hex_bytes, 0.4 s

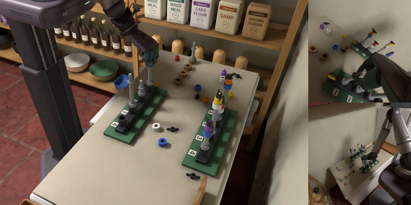R -19 560 867, 5 100 -2, 90 -5 -44, 0, tips 15 36 124, 16 59 125, 7 45 62, -10 43 56, -22 41 51. Base. Camera 739, 0 66 75, 100 0 0

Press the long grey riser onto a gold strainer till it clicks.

7FF7FC7FE800800800EF67F073B8347E58A482B800800800800800800800800800800800800
